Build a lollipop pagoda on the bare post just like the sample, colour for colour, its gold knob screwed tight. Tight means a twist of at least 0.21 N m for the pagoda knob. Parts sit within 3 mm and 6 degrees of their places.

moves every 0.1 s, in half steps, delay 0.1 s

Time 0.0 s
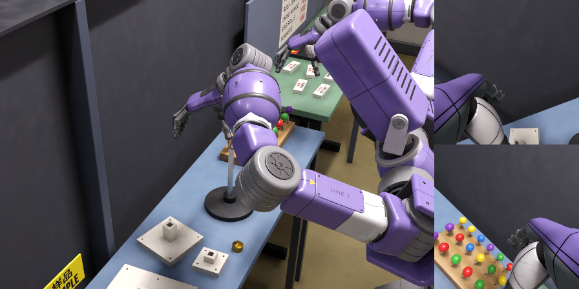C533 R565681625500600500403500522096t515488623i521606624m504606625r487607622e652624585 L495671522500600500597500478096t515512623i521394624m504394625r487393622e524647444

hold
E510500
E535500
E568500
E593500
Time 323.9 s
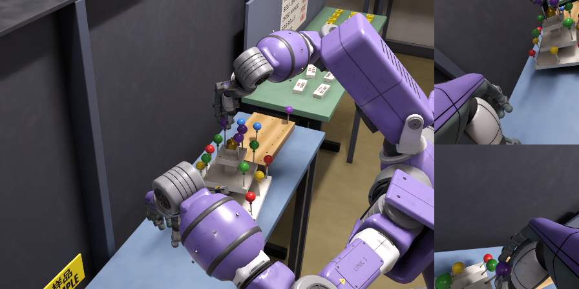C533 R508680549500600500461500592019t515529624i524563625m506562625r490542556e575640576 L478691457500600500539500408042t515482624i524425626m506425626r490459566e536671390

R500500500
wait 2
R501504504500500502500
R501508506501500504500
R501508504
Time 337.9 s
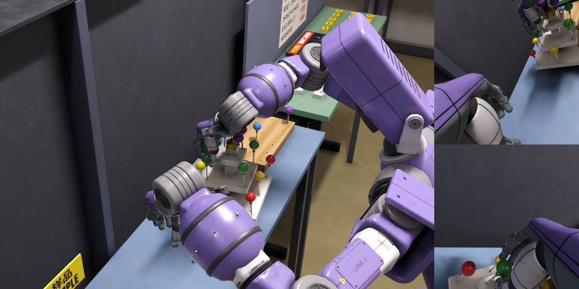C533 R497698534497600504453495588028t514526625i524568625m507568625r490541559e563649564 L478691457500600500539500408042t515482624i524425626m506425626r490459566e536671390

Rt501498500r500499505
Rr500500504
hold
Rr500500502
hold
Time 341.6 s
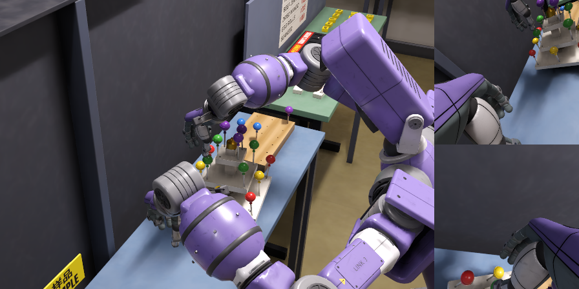C533 R489692535509599505438501579033t515523625i524571625m507571625r490540566e561648558 L478691457500600500539500408042t515482624i524425626m506425626r490459566e536671390

R459528507503466479500
R466538506501466480500
R476546502501466480500
R484552501501466480500
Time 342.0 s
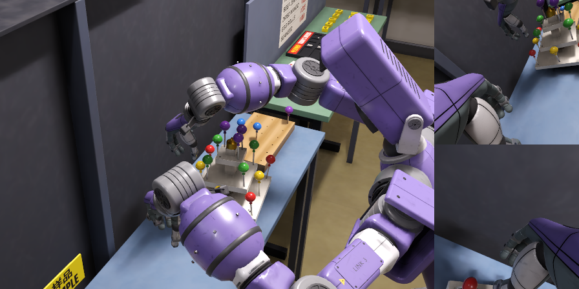C533 R483699537522597510422512561033t515523625i524571625m507571625r490540566e557656553 L478691457500600500539500408042t515482624i524425626m506425626r490459566e536671390

R492554499503470481500
R494550499502476486500
R498530500501486492500
hold
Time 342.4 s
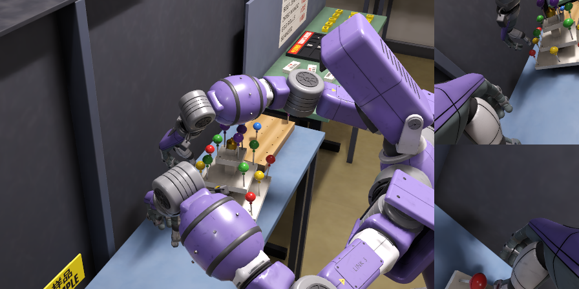C533 R482708537531594515414520547033t515523625i524571625m507571625r490540566e555661552 L478691457500600500539500408042t515482624i524425626m506425626r490459566e536671390

hold
R500500500
R500502500
R502512502
R507524505
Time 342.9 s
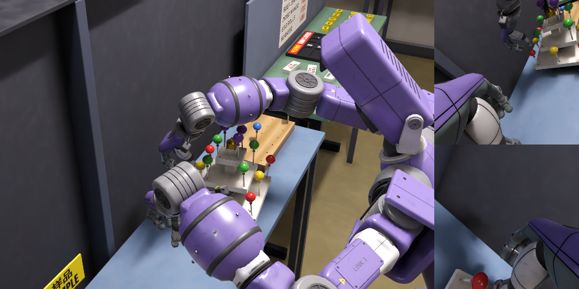C533 R482709537531594516414520547033t515523625i524571625m507571625r490540566e556662552 L478691457500600500539500408042t515482624i524425626m506425626r490459566e536671390

R509528507
R509524505
R504516501
R502508498
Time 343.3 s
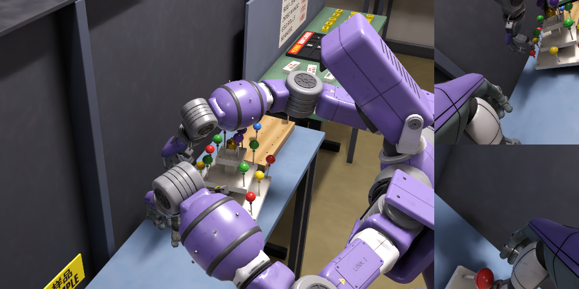C533 R483714538531594516414520547033t515523625i524571625m507571625r490540566e556664556 L478691458500600500539500408042t515482624i524425626m506425626r490459566e536671390

R499504494
R497502492
R497500494
hold
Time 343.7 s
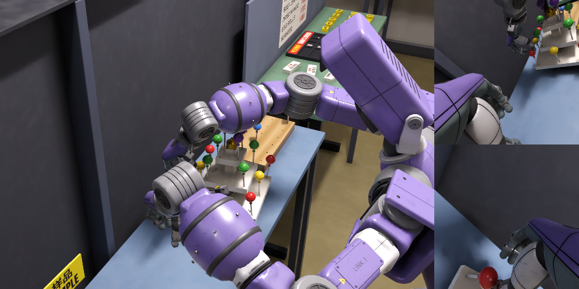C533 R483715537531594516414520547033t515523625i524571625m507571625r490540566e556664555 L478691457500600500539500408042t515482624i524425626m506425626r490459566e536671390

R500500498
hold
hold
hold
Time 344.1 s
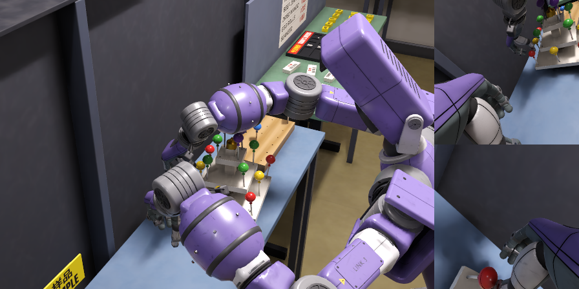C533 R483715537531594516414520547033t515523625i524571625m507571625r490540566e556664554 L478691457500600500539500408042t515482624i524425626m506425626r490459566e536671390

hold
R502500498
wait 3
R500500498
hold
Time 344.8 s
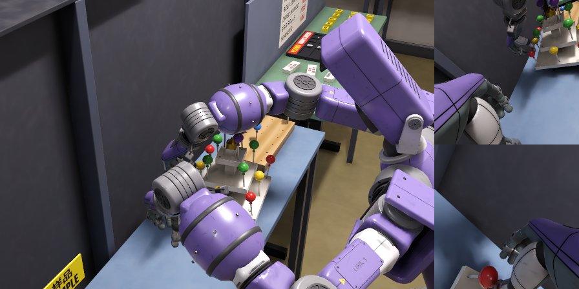C533 R483715536531594516414520547033t515523625i524571625m507571625r490540566e556664554 L478691457500600500539500408042t515482624i524425626m506425626r490459566e536671390

hold
hold
R500500502
R501498504
R498492502
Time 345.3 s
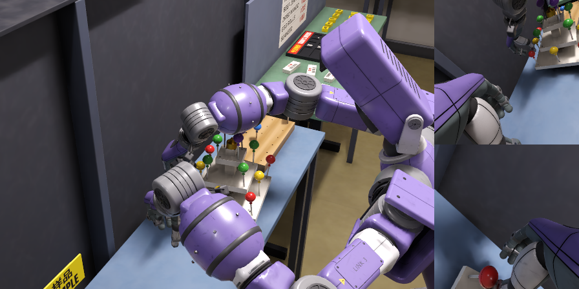C533 R483715536531594516414520547033t515523625i524571625m507571625r490540566e556664555 L478691457500600500539500408042t515482624i524425626m506425626r490459566e536671390

R496482501
R499466494502496502500
R504456487504492501500
R517458467510486500500
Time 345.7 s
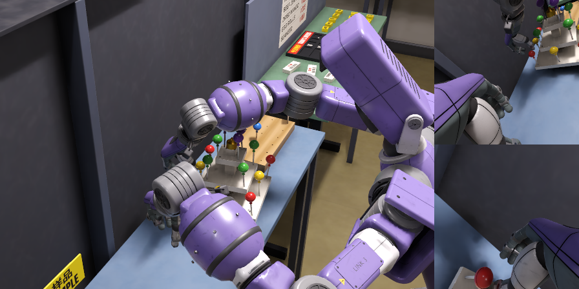C533 R483710536530594517413519546033t515523625i524571625m507571625r490540566e556661553 L478691457500600500539500408042t515482624i524425626m506425626r490459566e536671390

R529472446514478502500
R545486442517474503500
R555498452518474501500e511478514
R562504457518472501500e511476514
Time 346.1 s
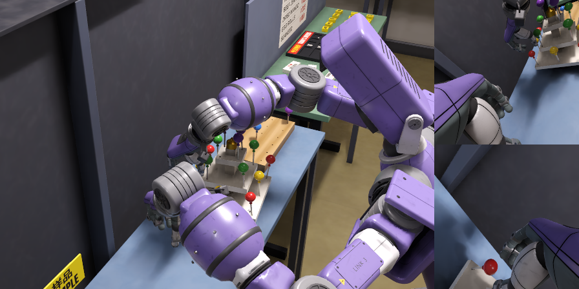C533 R490705526524592531407514533033t515523625i524571625m507571625r490540566e557657554 L478691457500600500539500408042t515482624i524425626m506425626r490459566e536671390

R564506459518472501500e510478512
R560506459514476502500e507484507
R550506461510482500500e504488497
R529502477506492499500
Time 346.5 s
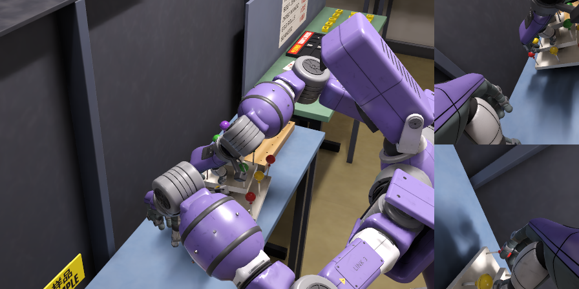C533 R502706518516588546402509517033t515523625i524571625m507571625r490540566e559653556 L478691457500600500539500408042t515482624i524425626m506425626r490459566e536671390

R510500490
R500500498500500498500
hold
R500502500
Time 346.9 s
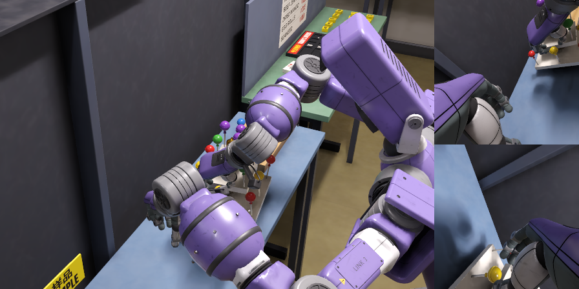C533 R504706516515587548401509514033t515523625i524571625m507571625r490540566e559653555 L478691457500600500539500408042t515482624i524425626m506425626r490459566e536671390

hold
R503512508
R504522513e499520518
R505526515e497528521
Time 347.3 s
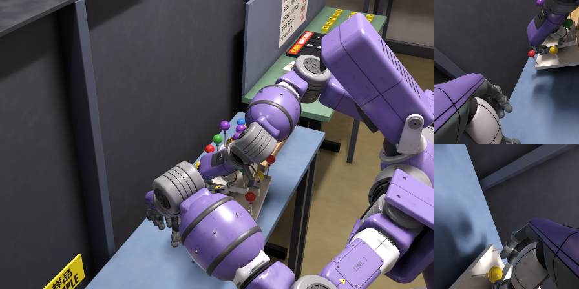C533 R505707517515587548402509514033t515523625i524571625m507571625r490540566e559654557 L478691457500600500539500408042t515482624i524425626m506425626r490459566e536671390

R504522511e497528517
R506514509e498520513
R505510507e499512508
R507504507e503498508
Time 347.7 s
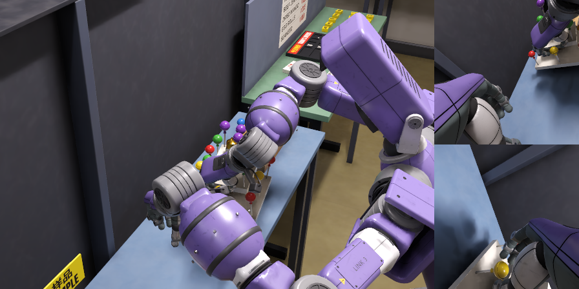C533 R506711519515587547401510514033t515523625i524571625m507571625r490540566e558659560 L478691457500600500539500408042t515482624i524425626m506425626r490459566e536671390

R507502507e503496506
R507498505e503494504
Re505488503
R502500500
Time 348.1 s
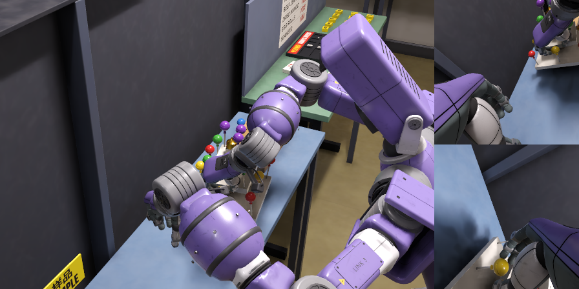C533 R507712521515587548401509514033t515523625i524571625m507571625r490540566e559657561 L478690457500600500539500408042t515482624i524425626m506425626r490459566e536671390

hold
hold
hold
R497486492
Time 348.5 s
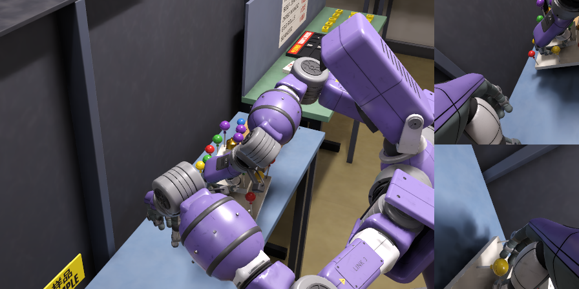C533 R507712521515587547402510514033t515523625i524571625m507571625r490540566e559657561 L478691457500600500539500408042t515482624i524425626m506425626r490459566e536671390

R497474484
R509478482
R522494486
R519504495
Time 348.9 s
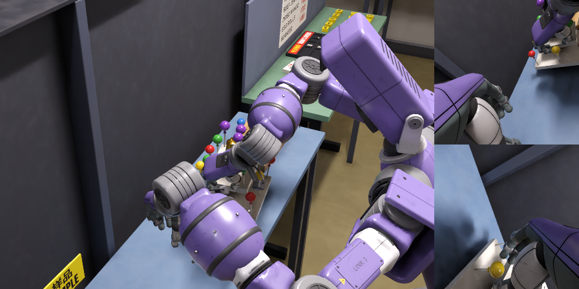C533 R508708518515587547401510514033t515523625i524571625m507571625r490540566e559655559 L478691457500600500539500408042t515482624i524425626m506425626r490459566e536671390

R509506503
R503506508
R504502510
R503500508
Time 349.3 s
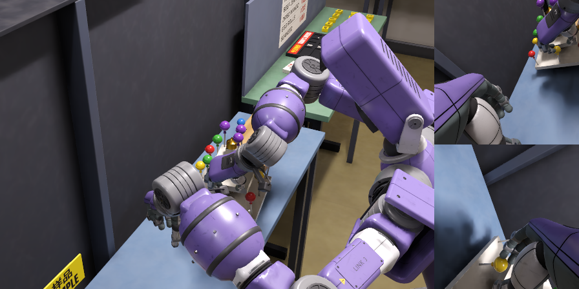C533 R510709518515587547401509514033t515523625i524571625m507571625r490540566e559655560 L478691457500600500539500408042t515482624i524425626m506425626r490459566e536671390

hold
hold
R500500500
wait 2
R501500504
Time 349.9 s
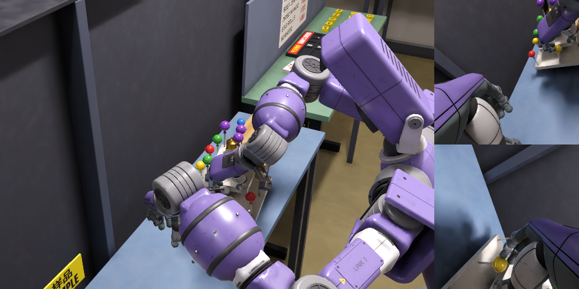C533 R511709519515587547402510514033t515523625i524571625m507571625r490540566e560655561 L478691457500600500539500408042t515482624i524425626m506425626r490459566e536671390

R501500506
R501500506
R501500504
hold
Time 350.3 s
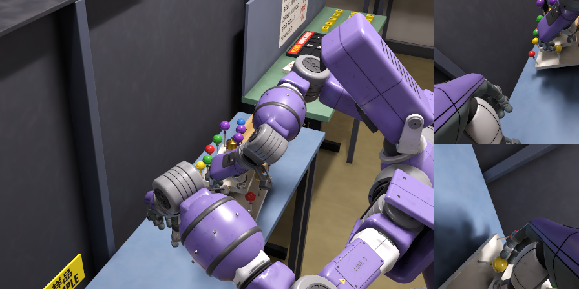C533 R511709520515587547401510514033t515523625i524571625m507571625r490540566e560655562 L478691457500600500539500408042t515482624i524425626m506425626r490459566e536671390

hold
hold
R494506501
R486512502
R482516501
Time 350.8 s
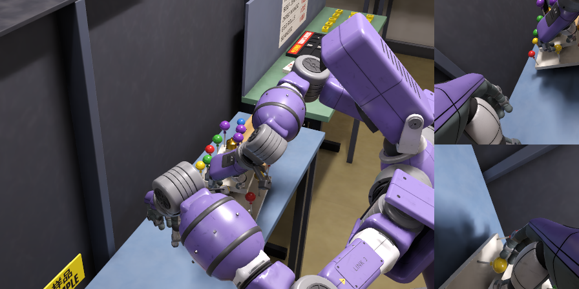C533 R510710520515587547402510514033t515523625i524571625m507571625r490540566e560656561 L478691457500600500539500408042t515482624i524425626m506425626r490459566e536671390

R482514501
R484512503
R488508502
R490504502e496516501
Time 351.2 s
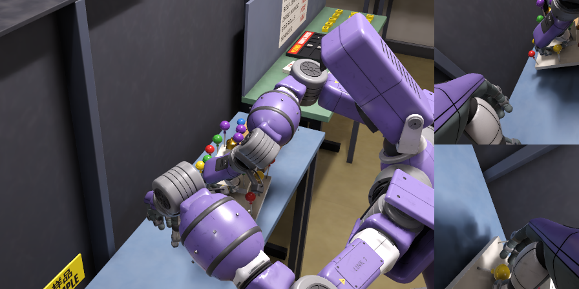C533 R506713521516587547402510514033t515523625i524571625m507571625r490540566e559658560 L478691457500600500539500408042t515482624i524425626m506425626r490459566e536671390

R492500503e497520505
R494500503
R494500503
hold
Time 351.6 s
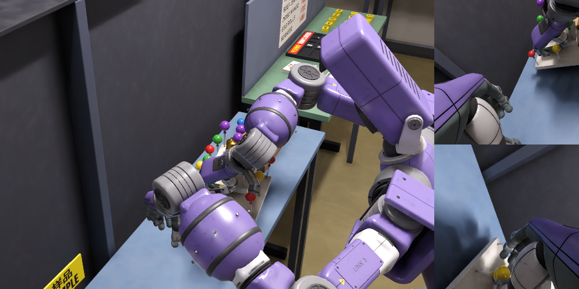C533 R505713521515587547402510514033t515523625i524571625m507571625r490540566e558661561 L478691457500600500539500408042t515482624i524425626m506425626r490459566e536671390

hold
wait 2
R498500500
hold
hold
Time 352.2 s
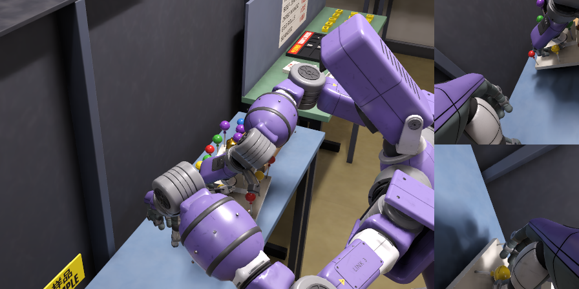C533 R505713521515587547402510514033t515523625i524571625m507571625r490540566e558661561 L478691457500600500539500408042t515482624i524425626m506425626r490459566e536671390

hold
hold
R498500500
hold
hold
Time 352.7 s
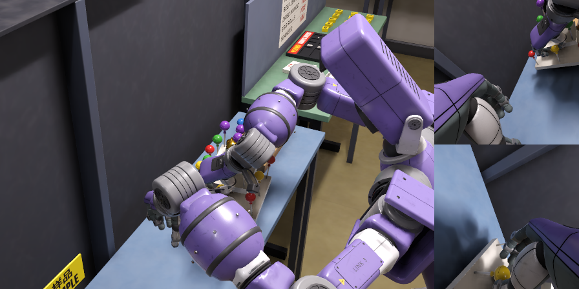C533 R504713521515587547402510514033t515523625i524571625m507571625r490540566e558661561 L478691457500600500539500408042t515482624i524425626m506425626r490459566e536671390

R504500497
R506500497
R505494493
R501488492
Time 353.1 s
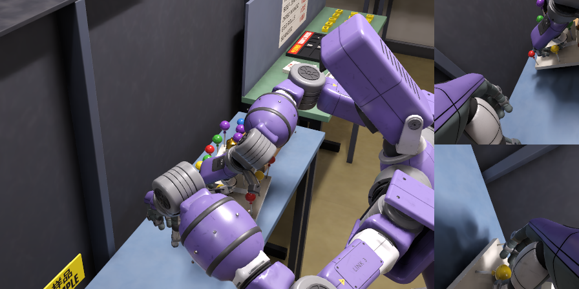C533 R505712521515587547401510514033t515523625i524571625m507571625r490540566e558661561 L478691457500600500539500408042t515482624i524425626m506425626r490459566e536671390

R498482490
R498480490500498500500
R509474492498492502500
R521470492494484503500
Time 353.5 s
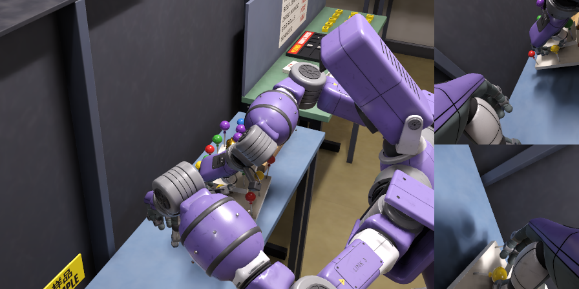C533 R505708519514587547401509512033t515523625i524571625m507571625r490540566e558659560 L478691457500600500539500408042t515482624i524425626m506425626r490459566e536671390

R535480492490474504500
R547492490489468506500
R551500489489466506500
R549498490489464506500
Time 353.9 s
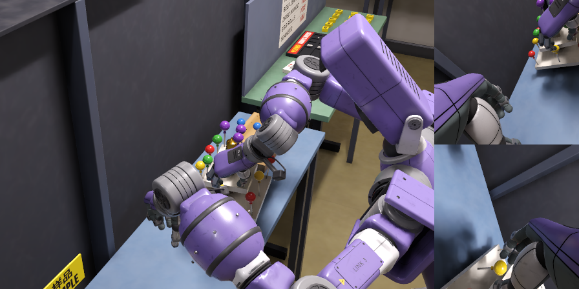C533 R513706516500590543401505490033t515523625i524571625m507571625r490540566e563658570 L478691458500600500539500408042t515482624i524425626m506425626r490459566e536671390

R551498489489464506500e529504554
R551496491489466504500e531504552
R545504492489470504500e528512546
R537512494490476502500
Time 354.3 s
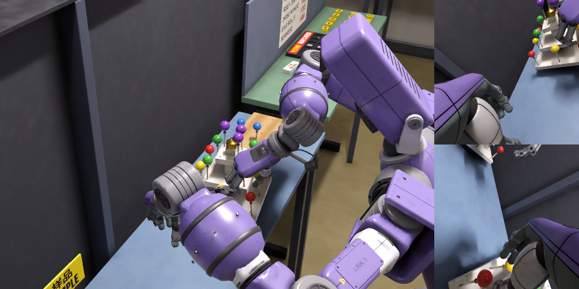C533 R523705514487593534406499466033t515523625i524571625m507571625r490540566e569660580 L478691457500600500539500408042t515482624i524425626m506425626r490459566e536671390

R521510494494486501500
hold
R500502500
hold
R500504502
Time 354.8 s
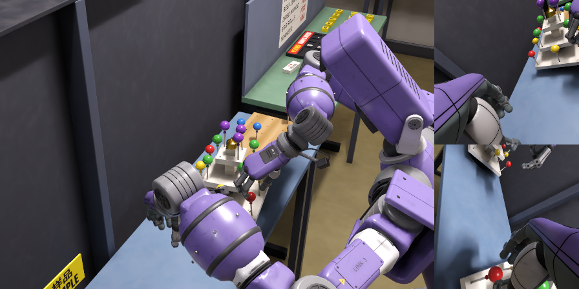C533 R526707513484594531408497460033t515523625i524571625m507571625r490540566e570662583 L478691457500600500539500408042t515482624i524425626m506425626r490459566e536671390

R499514504
R497524509
R496528511
R495524509
